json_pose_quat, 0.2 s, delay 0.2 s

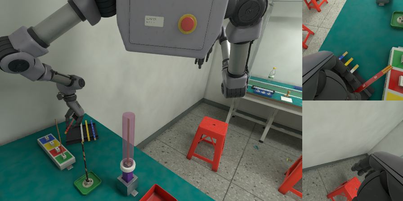R 479 -200 415, 0 0 -100, 100 0 0, 96, tips 15 -12 123, 26 105 124, 5 106 125, -16 106 122, -40 102 103. L 100 467 102, -32 38 -87, -19 87 45, 4, tips 15 -36 124, 21 -56 125, 5 -55 125, -12 -42 56, -28 -41 50. Base. Camera -568 -18 643, 89 8 -44, 13 -99 8
{"right": {"position": [0.479, -0.200, 0.415], "rotation": [0.001, -0.706, -0.708, -0.001], "gripper": 0.096, "thumb": [0.015, -0.012, 0.123], "index": [0.026, 0.105, 0.124], "middle": [0.005, 0.106, 0.125], "ring": [-0.016, 0.106, 0.122], "little": [-0.040, 0.102, 0.103]}, "left": {"position": [0.100, 0.467, 0.102], "rotation": [0.138, 0.132, -0.957, -0.216], "gripper": 0.004, "thumb": [0.015, -0.036, 0.124], "index": [0.021, -0.056, 0.125], "middle": [0.005, -0.055, 0.125], "ring": [-0.012, -0.042, 0.056], "little": [-0.028, -0.041, 0.050]}, "base": [0.000, 0.000, 0.000]}

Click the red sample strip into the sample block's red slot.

{"left": {"position": [0.086, 0.466, 0.118], "rotation": [0.138, 0.233, -0.904, -0.330], "gripper": 0.000, "thumb": [0.016, -0.050, 0.119], "index": [0.020, -0.048, 0.123], "middle": [0.005, -0.050, 0.123], "little": [-0.027, -0.040, 0.051]}}
